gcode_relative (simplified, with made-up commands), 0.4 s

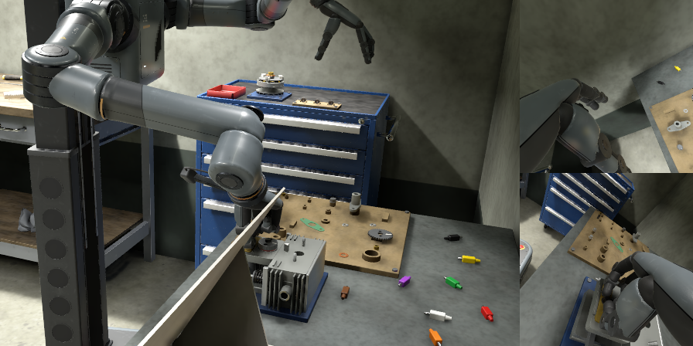R 445 -486 73, 0 5 -100, 37 93 4, 0, tips 14 36 107, 25 57 109, 6 44 67, -13 40 59. L 605 -11 363, 0 0 -100, -100 0 0, 96, tips 17 13 122, 29 -106 123, 6 -107 125, -18 -107 121. Base. Camera 525 -1417 522, -7 95 -32, 99 9 4

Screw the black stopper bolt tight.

T1 G91 G1 X0.1 Y-0.1 Z0.0 A0.2 B-0.1 C-17.0 S0.0
T1 M100 (thumb) -1.0 -3.6 3.2
T1 M100 (index) 1.0 3.7 3.9
T1 M100 (middle) 0.0 0.0 -1.5
